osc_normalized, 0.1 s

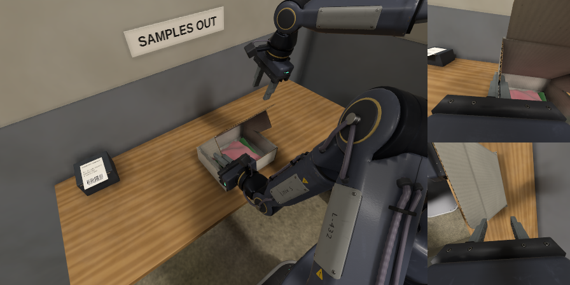R 561 -172 286, 24 5 -97, 96 -14 23, 52. L 530 25 131, 98 4 -18, 4 -100 3, 2. Base. Camera 170 258 650, 59 -36 -73, -57 -82 -5

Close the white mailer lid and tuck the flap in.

[-0.002, 0.133, -0.004, -0.036, 0.023, 0.060, 0.05, 0.000, 0.000, 0.000, 0.000, 0.000, 0.000, 1.00, 0.000, 0.000, 0.000]
